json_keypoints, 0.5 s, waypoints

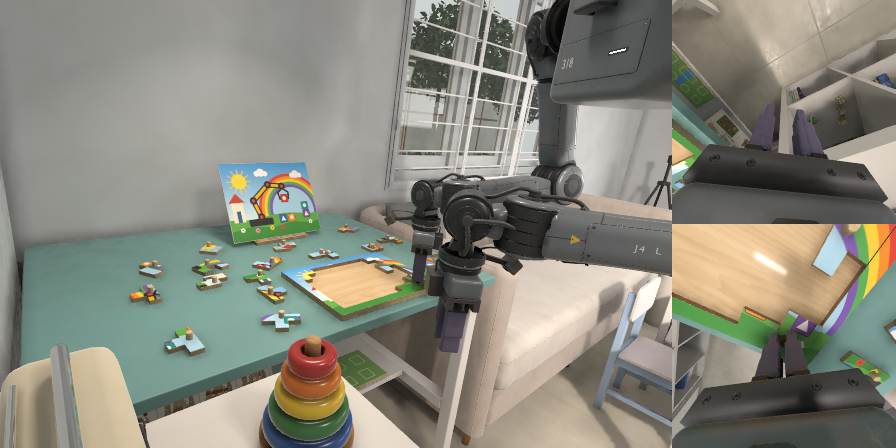R 272 -205 37, -1 0 -100, -22 -97 0, 11. L 290 134 73, 0 0 -100, 0 100 0, 28. Base. Camera 482 690 408, 1 -96 -27, -100 -3 8
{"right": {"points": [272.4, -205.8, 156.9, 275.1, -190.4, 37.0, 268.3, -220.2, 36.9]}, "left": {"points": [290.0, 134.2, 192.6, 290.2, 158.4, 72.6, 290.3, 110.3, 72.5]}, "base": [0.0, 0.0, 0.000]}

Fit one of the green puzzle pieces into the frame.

{"right": {"points": [272.3, -205.8, 151.2, 277.1, -182.2, 31.2, 266.5, -228.6, 31.1]}, "left": {"points": [290.1, 134.3, 192.6, 290.3, 158.5, 72.6, 290.3, 110.4, 72.6]}, "base": [0.0, 0.2, 0.000]}
